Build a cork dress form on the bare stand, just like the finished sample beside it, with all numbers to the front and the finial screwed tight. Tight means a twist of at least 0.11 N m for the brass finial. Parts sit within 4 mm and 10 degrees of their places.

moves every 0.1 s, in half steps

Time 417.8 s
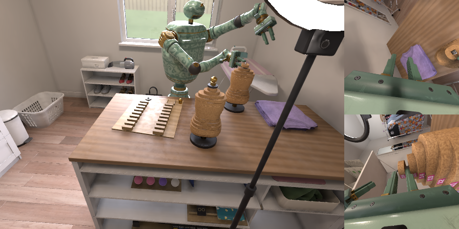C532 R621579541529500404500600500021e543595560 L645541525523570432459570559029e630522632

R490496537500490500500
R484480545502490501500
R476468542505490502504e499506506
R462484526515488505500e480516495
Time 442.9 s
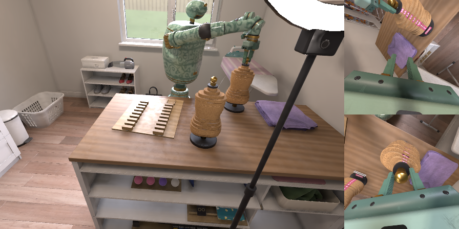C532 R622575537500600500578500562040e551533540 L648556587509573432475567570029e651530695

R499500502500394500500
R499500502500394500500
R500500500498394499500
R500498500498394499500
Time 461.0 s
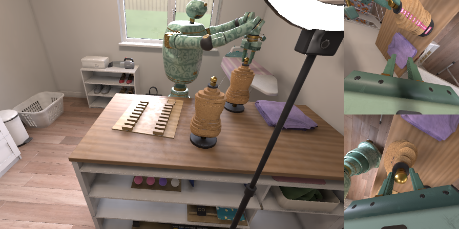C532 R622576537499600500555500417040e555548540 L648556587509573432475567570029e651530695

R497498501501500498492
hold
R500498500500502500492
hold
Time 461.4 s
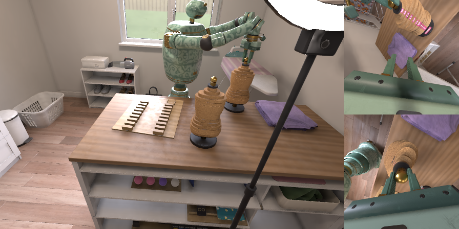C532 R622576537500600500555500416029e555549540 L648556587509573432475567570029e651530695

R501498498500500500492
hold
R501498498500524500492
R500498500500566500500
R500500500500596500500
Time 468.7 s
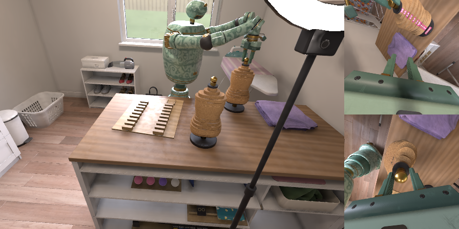C532 R622576537500600500554500416040e554547539 L648556587509573432475567570029e651530695

hold
hold
R499498502500502500492
hold
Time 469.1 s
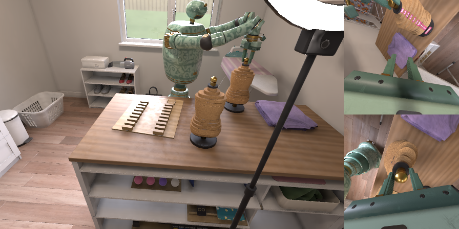C532 R622576537500600500555500417032e554548539 L648556587509573432475567570029e651530695

hold
R500500500500500500492
hold
hold
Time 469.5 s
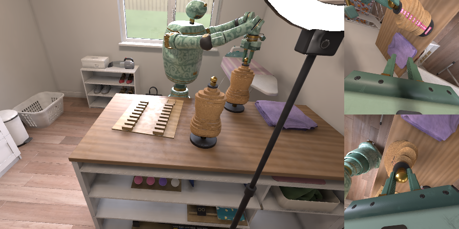C532 R622576537500600500555500417029e555548539 L648556587509573432475567570029e651530695

R501500498500524500500
R500500500500566500492
R500500500500596500500
R500500500500606500500
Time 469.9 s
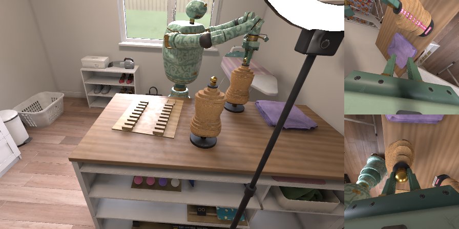C532 R622576537500600500507500400029e553545539 L648556587509573432475567570029e651530695

R500500500500608500500
R500500500500606500500
R500500500500606500500
R499500502502606501500
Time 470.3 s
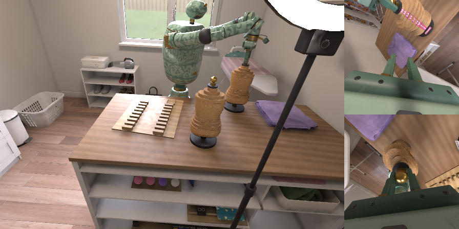C532 R622576537500600499435499424029e552539539 L648556587509573432475567570029e651530695

R499500502502606501500
R501500503500606500500
R501500503500606500500
R501502503500606500500e494472508
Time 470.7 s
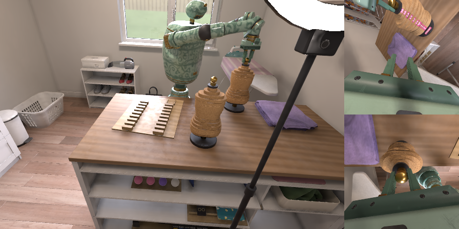C532 R622575537500600500400500494029e551534540 L648556587509573432475567570029e651530695

R501502503500606500500
R501502503500606500500
R502502501500608500500
R502502501500606500500e499498502
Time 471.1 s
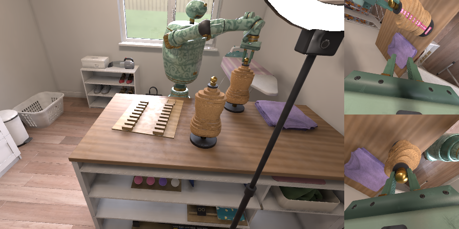C532 R622575537500600500426500567029e550528542 L648556587509573432475567570029e651530695

R502502501500606500500e499506497
R502500501500606500500e496504498
R502500501498608499500e498502499
R502500501500606500500e501506498
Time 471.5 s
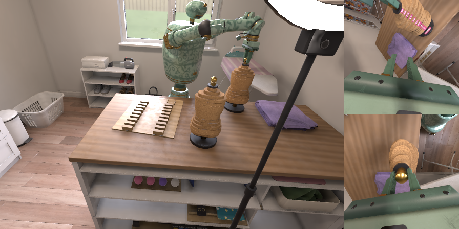C532 R622575537500600500495500600029e550529542 L648556587509573432475567570029e651530695

R502500501500606500500
R500500500498608499500e497494501
R500500500498606499500e499502497
R500500500500606500500e499504497
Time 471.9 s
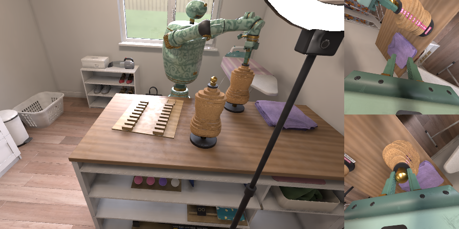C532 R622576537500600500567500574029e550529542 L648556587509573432475567570029e651530695

R500500500500608500500e500500500
R500500500500608500500e501504498
R500500500500608500500
R500500500500606500500e501494503
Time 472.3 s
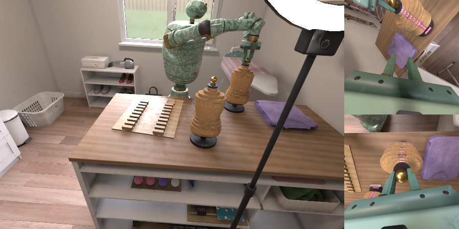C532 R622576537499600500600501506030e550528542 L648556587509573432475567570029e651530695

R500500500498608499500
R500500500500610500500
R500500500500586500500
R500500500500544500500
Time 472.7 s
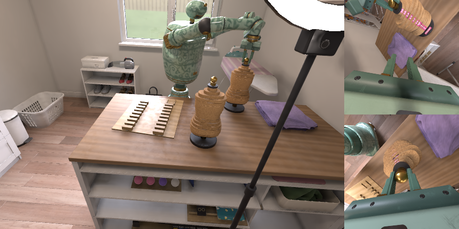C532 R622576537499600500582500443029e550526544 L648556587509573432475567570029e651530695

hold
hold
R500500500498502499516
hold
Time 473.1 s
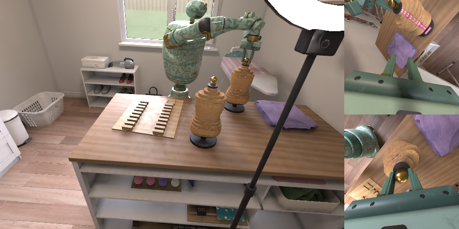C532 R622576537500600499581500441045e550525544 L648556587509573432475567570029e651530695

hold
hold
R497494501
R497474501500494500500
R496454500500488500500
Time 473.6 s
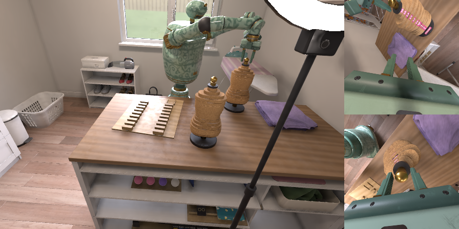C532 R622574537500600499582500442045e550524544 L648556587509573432475567570029e651530695

R485438500496482500500
R467436496489478499500
R441450489481478498500
R423470485475478497500
